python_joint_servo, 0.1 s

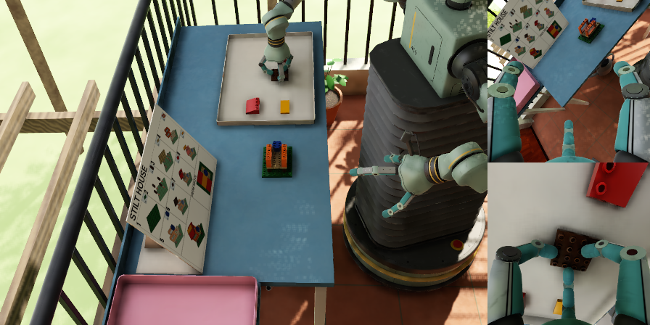R joints 65 67 -83 103 -131 92 41, 431 -402 12, 0 0 -100, -85 52 0, 38, tips 0 -27 132, 25 15 132, -22 12 132. L joints -10 67 42 128 -108 94 -132, 386 366 279, 57 -51 -64, -68 -73 -2, 142, tips 0 82 147, 71 -41 147, -71 -41 147. Torso joints 304. Base. Camera 805 1111 1332, -9 -65 -76, -97 23 -9
right.servo_j([1.134, 1.169, -1.443, 1.801, -2.278, 1.602, 0.718])
right.gripper.move(0.038)
right.move_thumb(0.000, -0.027, 0.132)
right.move_index(0.025, 0.015, 0.132)
right.move_middle(-0.022, 0.012, 0.132)
left.servo_j([-0.177, 1.165, 0.738, 2.240, -1.880, 1.648, -2.298])
left.gripper.move(0.142)
left.move_thumb(0.000, 0.082, 0.147)
left.move_index(0.071, -0.041, 0.147)
left.move_middle(-0.071, -0.041, 0.147)
torso.move(0.304)
base.move(0.000, 0.000, 0.000)

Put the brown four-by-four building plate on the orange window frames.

right.servo_j([1.208, 1.191, -1.432, 1.844, -2.270, 1.695, 0.689])
right.gripper.move(0.024)
right.move_thumb(0.000, -0.020, 0.129)
right.move_index(0.015, 0.008, 0.127)
right.move_middle(-0.015, 0.009, 0.128)
left.servo_j([-0.178, 1.164, 0.740, 2.240, -1.880, 1.649, -2.298])
